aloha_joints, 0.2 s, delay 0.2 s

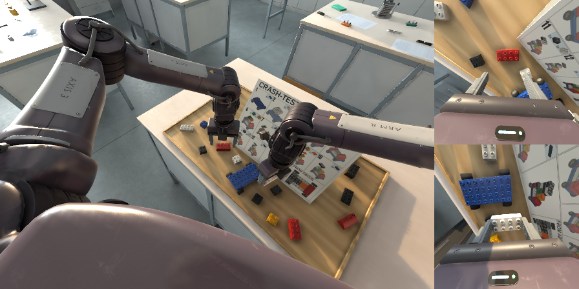R joints 90 22 -108 100 -72 -3 118, 428 -55 106, 0 0 -100, 77 -63 0, 63. L joints 98 28 -120 90 -63 7 -14, 508 149 105, 0 0 -100, 24 -97 0, 80. Torso joints 884. Base. Head 21 55. Camera 124 26 683, 53 20 -83, 36 -93 0
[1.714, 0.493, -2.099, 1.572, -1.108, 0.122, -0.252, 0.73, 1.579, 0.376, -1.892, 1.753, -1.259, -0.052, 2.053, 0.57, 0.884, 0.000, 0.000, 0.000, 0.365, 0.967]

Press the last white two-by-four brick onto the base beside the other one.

[1.714, 0.615, -2.195, 1.427, -1.047, 0.186, -0.500, 0.73, 1.530, 0.116, -1.885, 1.499, -1.248, -0.024, 2.071, 0.46, 0.887, 0.000, 0.000, 0.000, 0.364, 0.967]
